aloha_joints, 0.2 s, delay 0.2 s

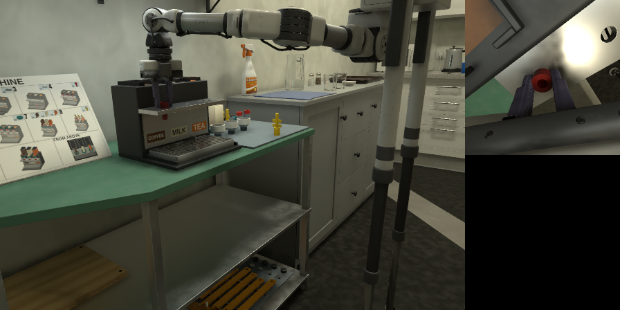R joints -83 97 89 61 84 94 45, 644 515 981, 1 0 -100, -39 -92 0, 25. Torso joints 649. Base. Camera -147 1172 1103, 61 -74 -27, -78 -63 -3
[-1.441, 1.688, 1.547, 1.057, 1.474, 1.639, 0.777, 0.23, 0.649, 0.000, 0.000, 0.000]

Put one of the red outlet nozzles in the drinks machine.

[-1.442, 1.687, 1.547, 1.060, 1.475, 1.638, 0.776, 0.36, 0.649, 0.000, 0.000, 0.000]
